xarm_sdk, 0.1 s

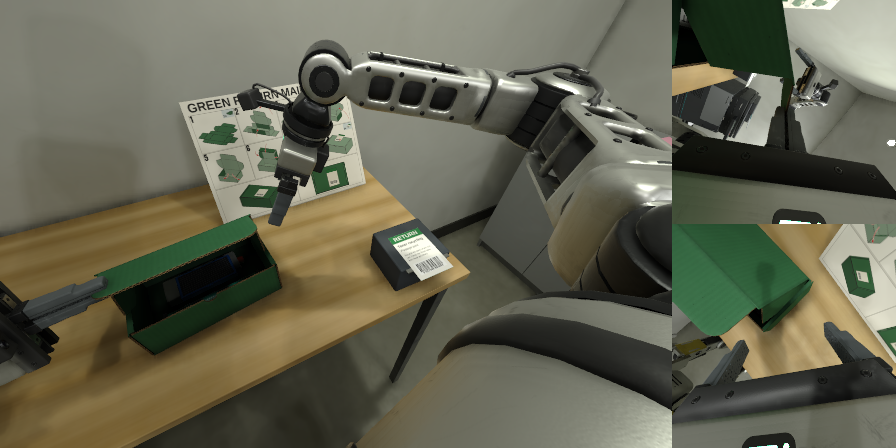R 457 -186 1055, 23 32 -92, 82 -57 1, 106. L 430 89 1050, -5 -100 0, 30 -2 95, 2. Base. Head -36 45. Camera 105 -48 1350, 57 -42 -71, -59 -81 0
right.set_servo_cartesian([457.3, -185.7, 1055.4, 179.6, -23.5, 55.3])
right.set_gripper_position(818)
left.set_servo_cartesian([429.9, 88.7, 1050.3, 90.2, 17.7, -2.6])
left.set_gripper_position(15)
base.move(0.0, 0.0, 0.0)
head.move(-36.0, 45.0)

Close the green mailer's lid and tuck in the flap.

right.set_servo_cartesian([469.9, -162.0, 1062.0, 187.3, -13.7, 72.5])
left.set_servo_cartesian([428.5, 88.5, 1034.3, 90.1, -4.3, -2.7])
left.set_gripper_position(0)
base.move(0.1, 0.0, 0.0)
